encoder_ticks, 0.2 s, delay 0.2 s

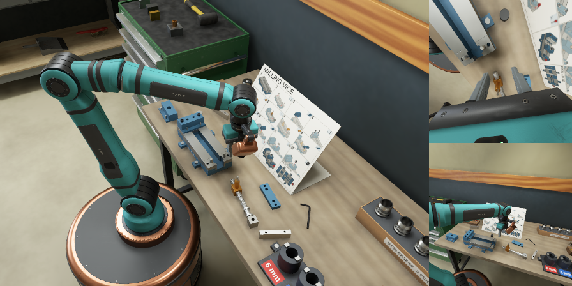R joints 35 -20 120 1 80 69, 381 -223 939, 0 1 -100, 97 -24 0, 48. Camera -142 -941 1842, 36 62 -70, 87 -50 1
2449,1824,3411,2055,2960,2831,48

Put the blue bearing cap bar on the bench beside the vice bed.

2550,1946,3347,2049,2896,2693,48
